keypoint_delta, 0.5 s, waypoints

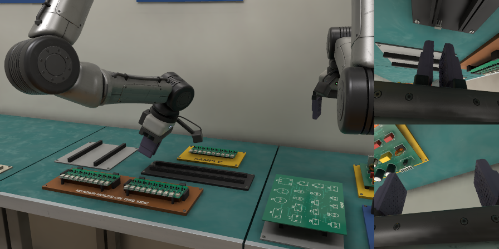R 365 234 868, 8 99 11, -83 0 56, 94. L -100 336 909, -41 90 14, -33 0 -94, 12. Base. Camera 1186, 0 28 96, 100 0 0

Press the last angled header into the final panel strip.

R500500500500500500500499500 L503516508499499486491499488
